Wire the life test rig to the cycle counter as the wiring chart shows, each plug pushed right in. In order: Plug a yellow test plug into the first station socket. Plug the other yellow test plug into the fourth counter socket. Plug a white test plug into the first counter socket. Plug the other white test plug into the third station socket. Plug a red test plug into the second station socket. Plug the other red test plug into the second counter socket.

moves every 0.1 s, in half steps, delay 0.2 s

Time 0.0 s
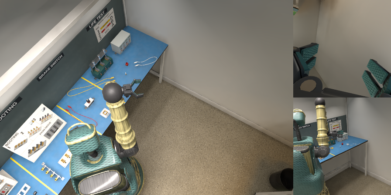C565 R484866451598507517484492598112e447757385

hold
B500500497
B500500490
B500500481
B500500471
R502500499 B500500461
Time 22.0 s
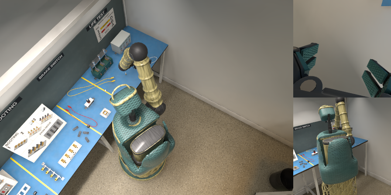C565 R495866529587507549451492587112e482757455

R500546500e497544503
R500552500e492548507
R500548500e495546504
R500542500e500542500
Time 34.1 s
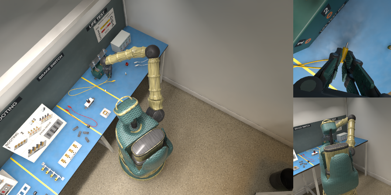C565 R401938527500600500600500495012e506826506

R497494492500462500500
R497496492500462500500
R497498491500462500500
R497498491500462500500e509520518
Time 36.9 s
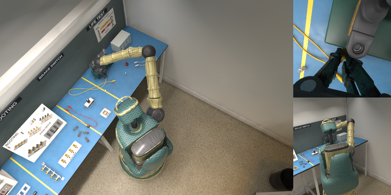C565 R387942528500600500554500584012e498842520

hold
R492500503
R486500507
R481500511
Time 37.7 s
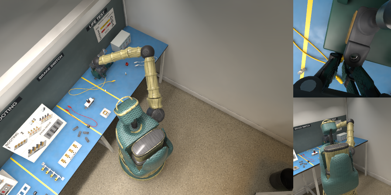C565 R385942529501600500554499584012e496843520

R491502505
R498500501
R500500500
R501500497
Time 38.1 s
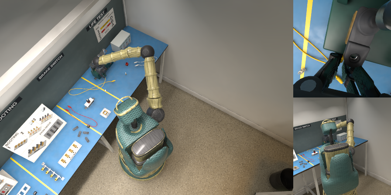C565 R385942529501600500554500584012e496843520

hold
hold
R501500497500500500518
hold
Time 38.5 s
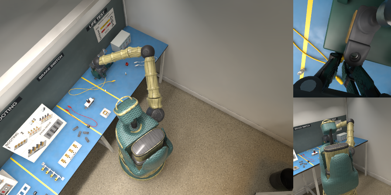C565 R385942529500600500554499584012e497842519

hold
hold
R499484498
R503460497e515490494
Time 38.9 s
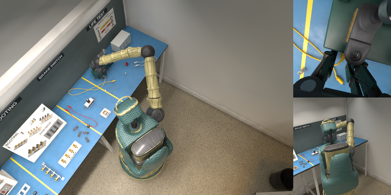C565 R385942529500600500554499584030e497842519

R507446495500506500500e522484490
R512450493500518500500e522476484
R514468491501530502500e517472481
R512482491501536502500e512474481
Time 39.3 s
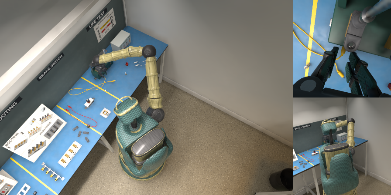C565 R386934528500600500557500582030e499840518

R512492491501538502500e506478483
R512500493502538499500e505480483
R512504493500536500500
R512504491501538502500
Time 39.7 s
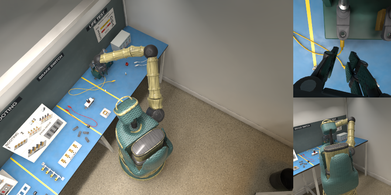C565 R389930526499600501577500564030e502834514

R512502493501538502500
R514502491501538502500
R512502491501538502503e506480481
R512502493501538502500e506480483
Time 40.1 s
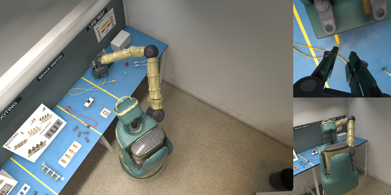C565 R392931525498600502592501540030e503830510

R512500493501536502500e506480481
R514500491501536502500e503478478
R514500491501538502504e502478476
R514498491501538502500e500478477
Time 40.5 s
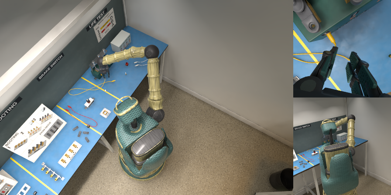C565 R395932523497600503599503512033e504825506

R512500493498538501500
R512500493498538501500
R512502493498538501504
R514502491500538500500e495480476
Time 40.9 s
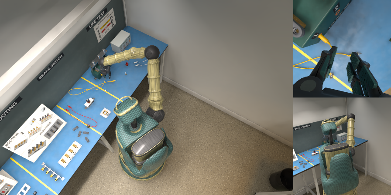C565 R398932522497600503599504484037e505820501

R514504491499538498500
R511506494497538499503
R511508494497538499505
R510508492497538499500
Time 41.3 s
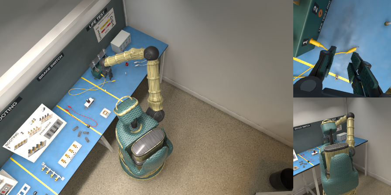C565 R400933520498600503590503456043e503816496

R511510494498538501500e489486481
R509510495500536500500e489488483
R509512495499538498500
R507510495497538499500
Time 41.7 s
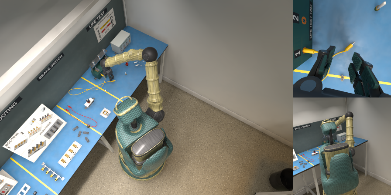C565 R403935519498600502574502433046e501812491

R507512495499538498500
R509512495499536498500e479490478
R509514495499532498500e484492485
R507516495500526500500e484494487
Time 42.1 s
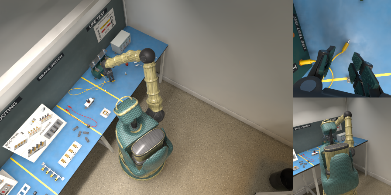C565 R404938518500600501552501415046e496809485

R505514496500518500500
hold
R500500500500502500500
hold
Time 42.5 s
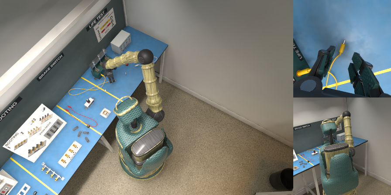C565 R405941517500600500537500407046e493808483

hold
R498516501500500500484
R495534504
R496544506
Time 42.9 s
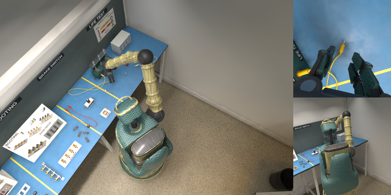C565 R405941517500600500537500407046e493808482

R498544505e480518520
R500534500
R500522500
R500512500
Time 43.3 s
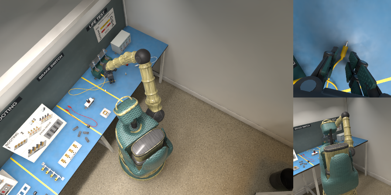C565 R405950518500600500536500407030e488811486

hold
R499500498500500500470
hold
hold
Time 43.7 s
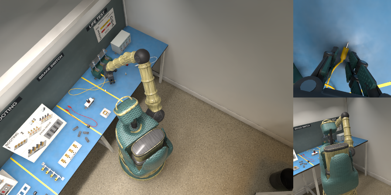C565 R405952518500600500536500407030e486812487

hold
hold
R500500500
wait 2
R500474500
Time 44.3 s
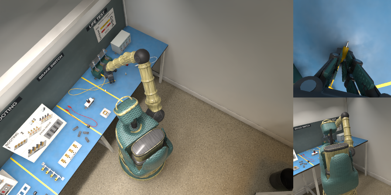C565 R405952518500600500536500407012e486812487

R501448502501498502500
R506434517503492508500e562484494
R514436533506486515500e584492508
R518456544508482521500e588498514
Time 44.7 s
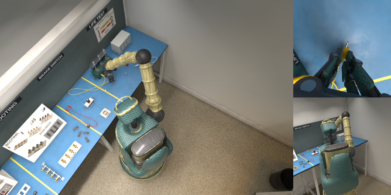C565 R405945518499600501538501407012e489810485

R518476544513478523500e582506519
R515490541515476524500e575510517
R515494541517476524500e569510515
R517494541519476523500e564512513
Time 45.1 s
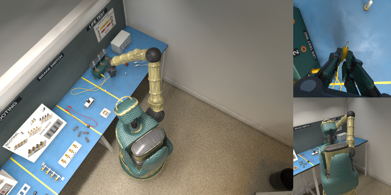C565 R409937528483598507550514414012e507810487

R517496541520476520500e559512510
R516496543524478519500e551510507
R518498543524478519500e544506503
R517500541526478518500e533502496
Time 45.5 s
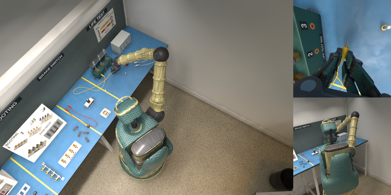C565 R412936537466593516560535428012e521813491

R517500541527480516500e521498492
R518502543528480513500
R521502546529480509500
R524504549527478503500
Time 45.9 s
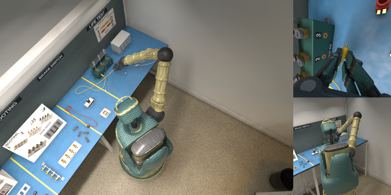C565 R416936546451583526565555447012e529814491

R526506552526478495500
R528508558526476488500
R526506559525476487500e524524525
R528506558524476485500e536532529
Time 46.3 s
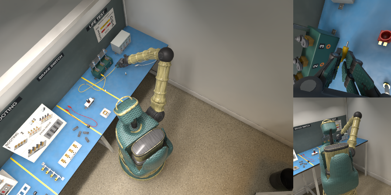C565 R421937557446577533572563471012e530814491

R530504557524476485500e541536530
R527504556524476483500e543540531
R527504556524476483500e541540532
R527506556522476484500e541542530
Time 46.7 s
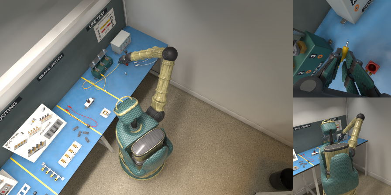C565 R428938570448577537582558496012e539821497

R528502558522476484500
R530502557522474484500
R529502555521474482500
R529502555520476480500
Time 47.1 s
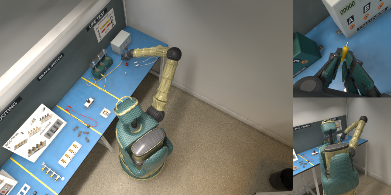C565 R434939583450577541587545520012e548831504

R529502555518476479500e528542524
R529502551510476475500e529550528
R532500546503478473500e518544525
R527500539498478471500e502534523
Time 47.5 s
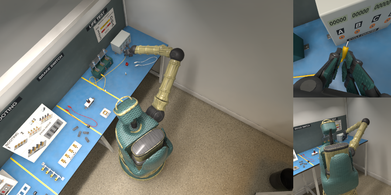C565 R440940595455579542587528542012e555841510

R524498536495478470500e489526523
R526498535493478470500e479520523
R528500536492478471500e474518522
R528500535488478473500e470518524
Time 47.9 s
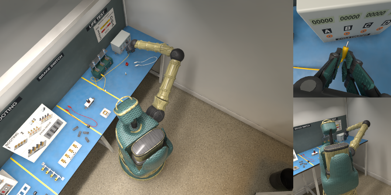C565 R447940604467588533583510555012e557849515

R529496534488478473500e464514524
R529496532487478475500
R531496531487476475500
R531498533485476476500
